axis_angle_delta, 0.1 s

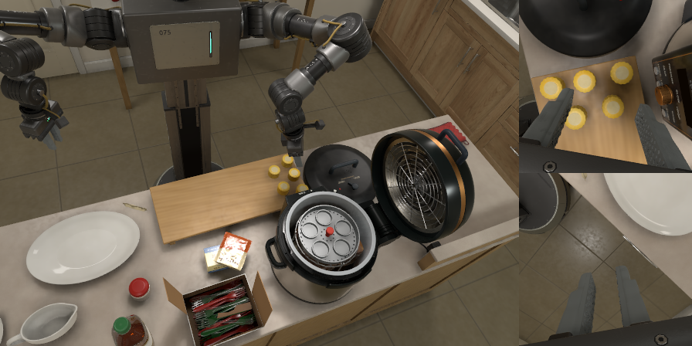R 368 -422 352, 0 0 -100, 89 -46 0, 22. L 470 324 248, 4 31 -95, 95 -31 -6, 63. Base. Camera 1152 -90 1245, -52 21 -82, 24 97 10

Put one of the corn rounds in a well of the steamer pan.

right position: 0.0 -0.1 -0.1; rotation: 0.93 0.02 -0.37 0.1
left position: -4.0 -0.2 -5.2; rotation: 0.20 -0.07 0.98 12.8
base: 0.0 0.0 0.0
